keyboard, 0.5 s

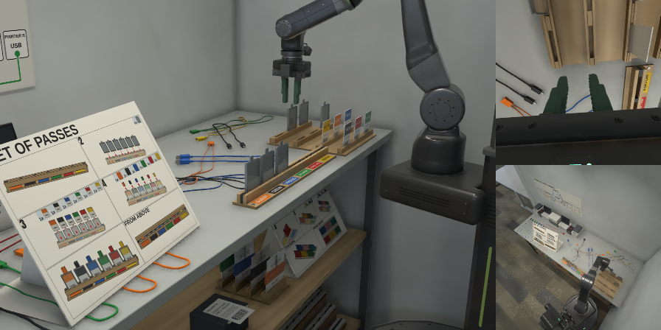R 133 363 1796, -1 100 -1, 85 0 -53, 28. Base. Camera 1413, 0 31 95, 100 0 0

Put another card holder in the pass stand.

> d14 f16 w106 q1
